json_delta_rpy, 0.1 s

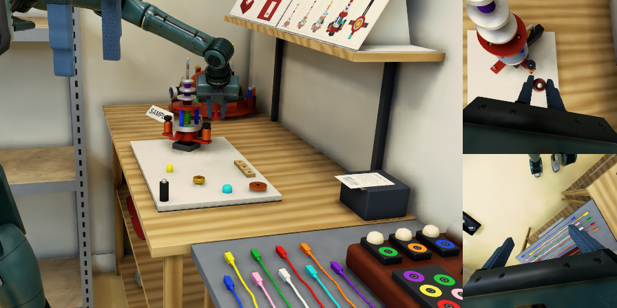R 381 -169 1176, 0 0 -100, 0 100 0, 110. L 348 660 906, -12 49 -86, 97 24 0, 25. Base. Camera 659 -739 1273, -18 93 -32, 98 20 4

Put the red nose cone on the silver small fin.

{"left": {"position": {"x": -10.0, "y": 3.6, "z": 20.7}, "grip": 0.15}}
